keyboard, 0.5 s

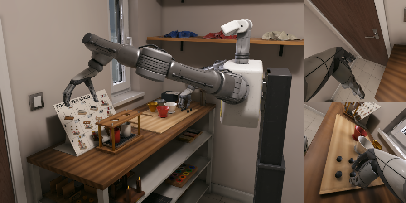R 254 675 2206, 0 100 -1, -88 0 -47, 28, tips 15 29 134, 26 73 135, 7 73 135, -11 43 72. L -302 334 1195, 0 100 0, 90 0 43, 104, tips 9 10 133, 25 -112 135, 7 -113 135, -11 -113 131. Base. Camera 1564, 0 27 96, 100 1 0

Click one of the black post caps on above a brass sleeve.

R> f1 x10 thumb 1 5 0 index 0 -4 0 middle 0 -5 0
